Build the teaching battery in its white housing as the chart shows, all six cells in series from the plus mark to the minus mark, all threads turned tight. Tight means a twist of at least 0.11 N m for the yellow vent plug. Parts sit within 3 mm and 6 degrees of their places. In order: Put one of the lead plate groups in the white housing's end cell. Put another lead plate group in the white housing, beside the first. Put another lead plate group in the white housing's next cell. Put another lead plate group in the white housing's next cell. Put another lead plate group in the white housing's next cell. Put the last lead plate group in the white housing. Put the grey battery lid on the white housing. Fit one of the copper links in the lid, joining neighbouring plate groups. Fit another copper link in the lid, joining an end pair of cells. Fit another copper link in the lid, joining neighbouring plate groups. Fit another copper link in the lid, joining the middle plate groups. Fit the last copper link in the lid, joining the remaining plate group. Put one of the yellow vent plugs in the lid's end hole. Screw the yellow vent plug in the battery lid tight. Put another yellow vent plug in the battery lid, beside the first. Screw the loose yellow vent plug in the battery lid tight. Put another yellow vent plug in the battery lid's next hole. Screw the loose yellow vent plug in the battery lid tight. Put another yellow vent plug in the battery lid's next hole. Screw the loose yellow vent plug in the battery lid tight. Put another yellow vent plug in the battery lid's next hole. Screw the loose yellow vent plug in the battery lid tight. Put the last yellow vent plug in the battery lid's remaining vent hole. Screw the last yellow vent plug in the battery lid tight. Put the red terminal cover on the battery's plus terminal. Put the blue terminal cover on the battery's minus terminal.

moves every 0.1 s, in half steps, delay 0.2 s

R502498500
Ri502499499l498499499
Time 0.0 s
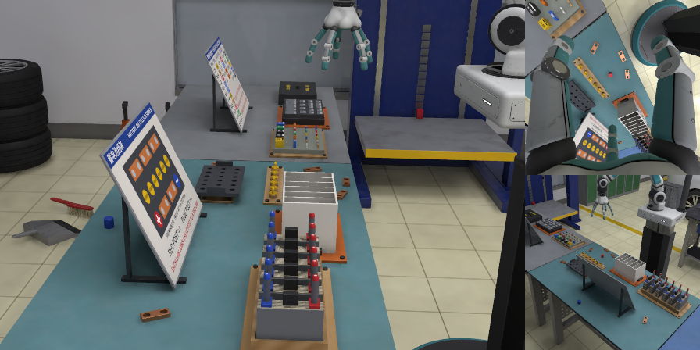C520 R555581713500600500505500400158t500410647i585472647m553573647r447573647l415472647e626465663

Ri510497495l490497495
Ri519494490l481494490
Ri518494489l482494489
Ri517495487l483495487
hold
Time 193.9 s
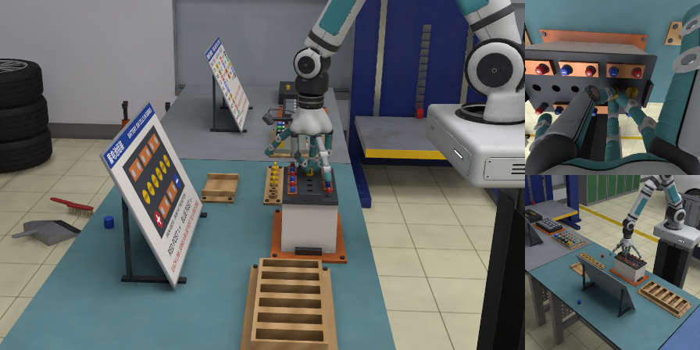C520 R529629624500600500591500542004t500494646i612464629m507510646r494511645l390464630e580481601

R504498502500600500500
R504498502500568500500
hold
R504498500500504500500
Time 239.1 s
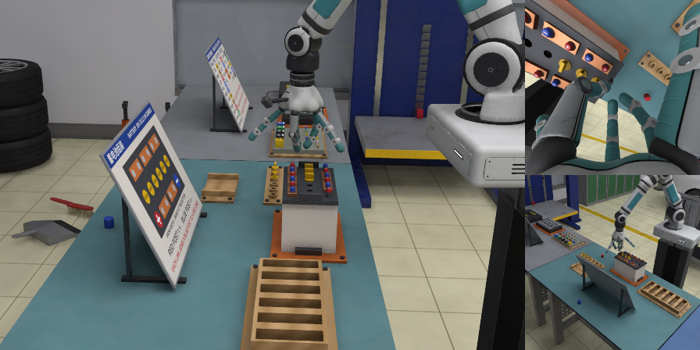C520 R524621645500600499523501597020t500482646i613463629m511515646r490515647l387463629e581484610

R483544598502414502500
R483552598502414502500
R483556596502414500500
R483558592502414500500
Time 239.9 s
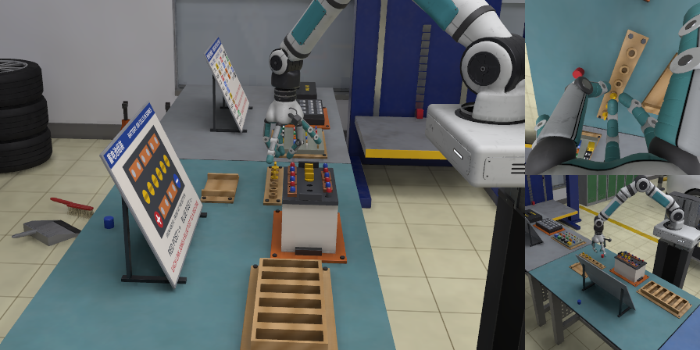C520 R515643688500600499412500548020t500482646i613463629m511515646r490515647l387463629e567512638

R490530550502452502500
R495516528502472502500
R500504510
hold
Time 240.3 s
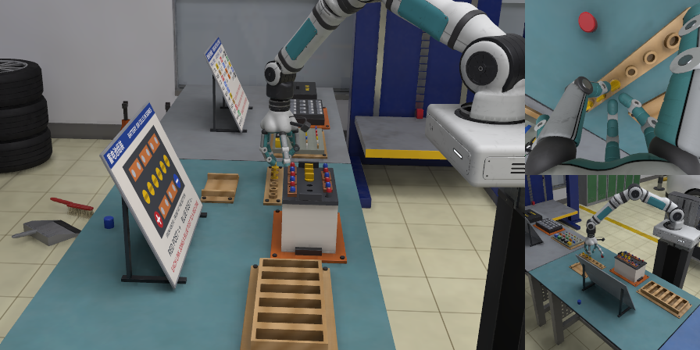C520 R513652702500600499400500506020t500482646i613463629m511515646r490515647l387463629e565524644

hold
R502498496500500500500
hold
R500502496
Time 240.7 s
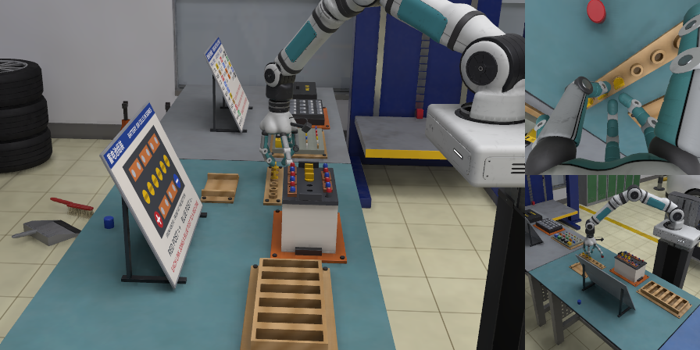C520 R513652703500600500400500504020t500482646i613463629m511514646r490515647l387463629e565524644

R494514490
R488528484
R492532486
R498528492
R500514498
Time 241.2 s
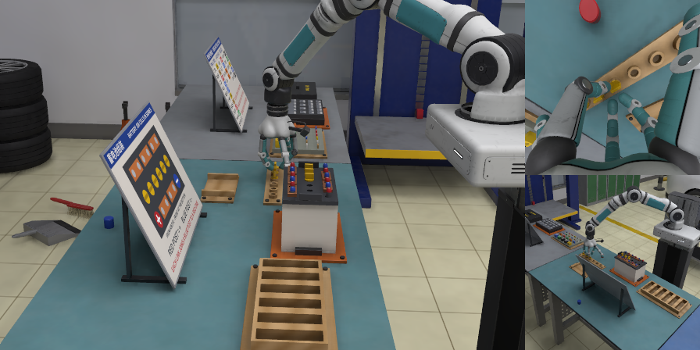C520 R511657700500600500400500504020t500482646i613463629m511515646r490515647l387463629e563528644

hold
hold
hold
hold
hold
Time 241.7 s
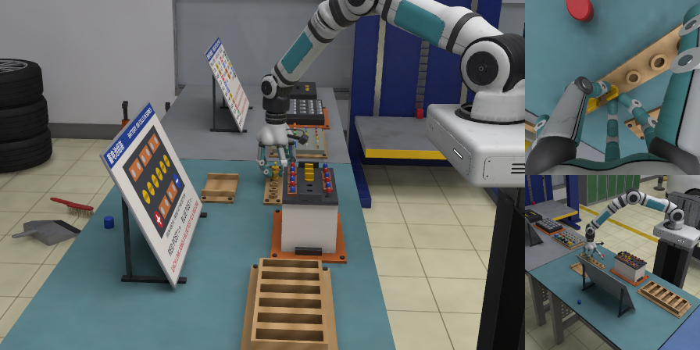C520 R511660700500600500400500504020t500482646i613463629m511514646r490515647l387463629e563529645

R502496496
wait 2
Rt500502500m499499500r501498500
Rt500514496m494493497r506492496
Rt500514496m494492497r506491496
Rt500515495m494492497r506491496
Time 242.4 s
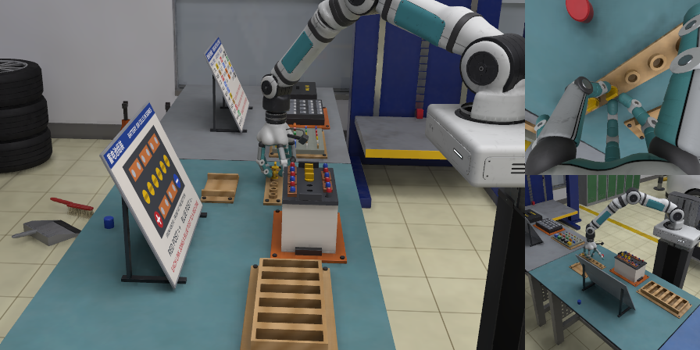C520 R511659700500600500400500504018t500484646i613463629m510514646r490514647l387463629e563529644

Rt500515493m494492496r506492496
Rt500516493m494491495r506491495
Rt500518490r506490494
Rm494490494
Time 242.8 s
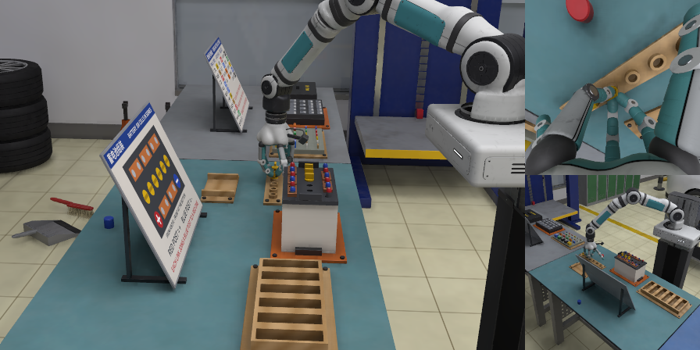C520 R511659700500600500400500504005t500494645i613463629m507511646r493510646l387463629e563529644

hold
Rm494489493
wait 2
R500476496
R502450490500496500500
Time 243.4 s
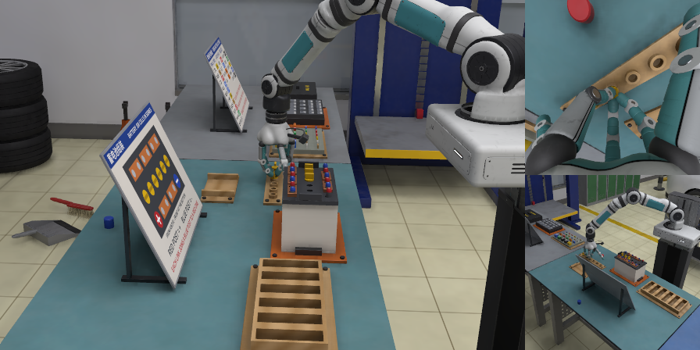C520 R511659700500600500400500504005t500495646i613463629m507511646r494511646l387463629e563529644

R509432464500482500500
R516428434500468500500
R519428415500458500500
R521432409500452500500
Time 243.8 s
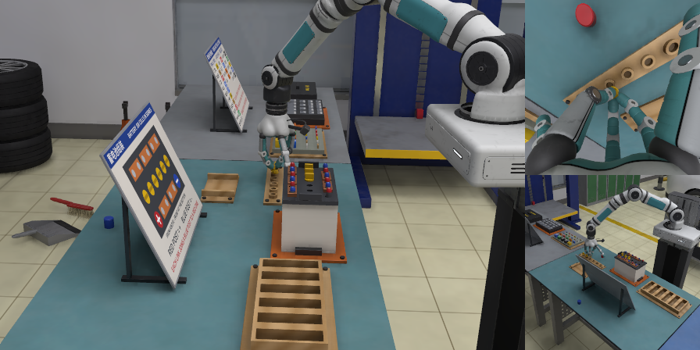C520 R512649695500600500400500495005t500495646i613463629m507512646r494511646l387463629e565515639

R521434405500448500500
R521434403500448500500
R521434403498450498500
R521436403498450498500
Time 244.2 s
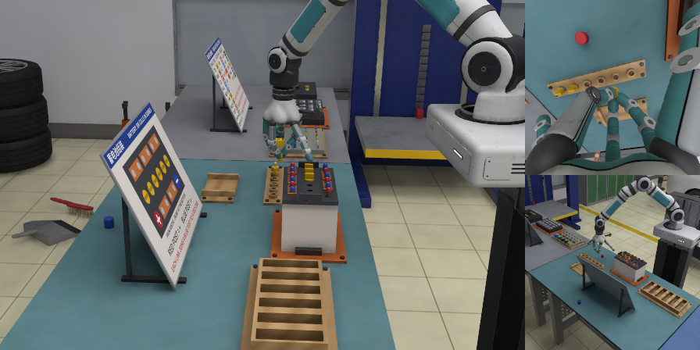C520 R516634675499600501409500459005t500495646i613463629m507512646r494511646l387463629e571497625

R521440401498450498500
R523446399498448500500
R523454395498448500500
R523464393498448500500
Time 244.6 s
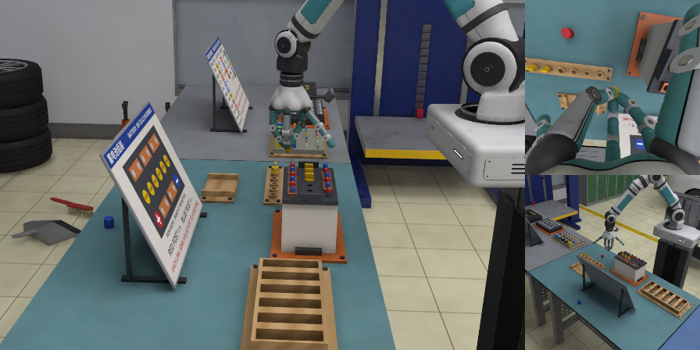C520 R520621653500600500431500428005t500495646i613463629m507512646r494511646l387463629e580484610

R523476389498448498500
R525486387500448498500
R525494387498450500500
R523502393498452500500
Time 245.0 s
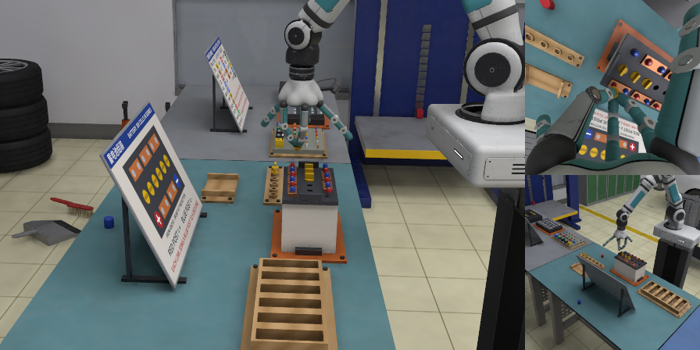C520 R525614629500600500464500407005t500495646i613463629m507512646r494511646l387463629e589477597

R518524423498464500500
R511546454498480500500
R505552480498492500500
R502546494
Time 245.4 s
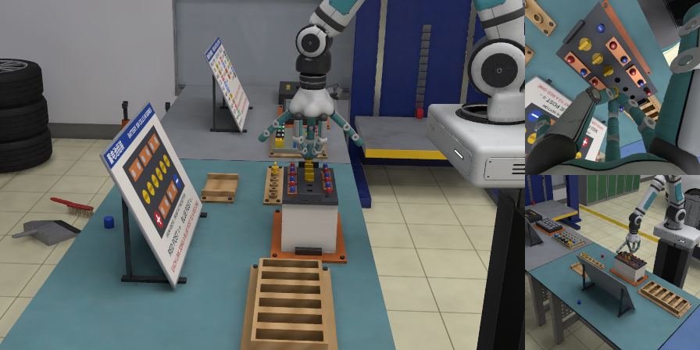C520 R530617609500600501494501400005t500495646i613463629m507512646r494511646l387463629e590476592

R502526502
hold
hold
R502498500
